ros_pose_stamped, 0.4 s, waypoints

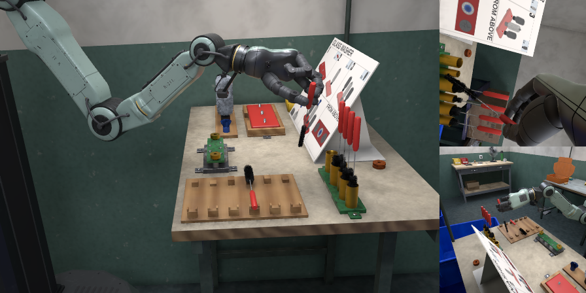R 799 -194 1077, 55 -72 -42, 83 54 15, 9, tips 19 42 148, 30 70 150, 8 70 150, -14 52 67. Base. Camera 713 -1136 1349, -11 92 -38, 99 10 -5
pose: {position: {x: 0.7993, y: -0.1935, z: 1.0773}, orientation: {x: 0.436, y: 0.720, z: -0.198, w: 0.502}}
gripper: {position: 0.0088}
thumb: {thumb_x: 0.0192, thumb_y: 0.0422, thumb_z: 0.1482}
index: {index_x: 0.0301, index_y: 0.0704, index_z: 0.1495}
middle: {middle_x: 0.0075, middle_y: 0.0697, middle_z: 0.1495}
ring: {ring_x: -0.0138, ring_y: 0.0516, ring_z: 0.0674}
base: {forward: 0.0000, left: 0.0000, turn_left: 0.000}

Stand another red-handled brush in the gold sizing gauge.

pose: {position: {x: 0.8415, y: -0.1518, z: 1.0832}, orientation: {x: 0.347, y: 0.673, z: -0.265, w: 0.597}}
gripper: {position: 0.0000}
thumb: {thumb_x: 0.0200, thumb_y: 0.0498, thumb_z: 0.1458}
index: {index_x: 0.0296, index_y: 0.0673, index_z: 0.1486}
middle: {middle_x: 0.0081, middle_y: 0.0668, middle_z: 0.1480}
ring: {ring_x: -0.0138, ring_y: 0.0519, ring_z: 0.0670}
base: {forward: 0.0002, left: 0.0000, turn_left: 0.000}
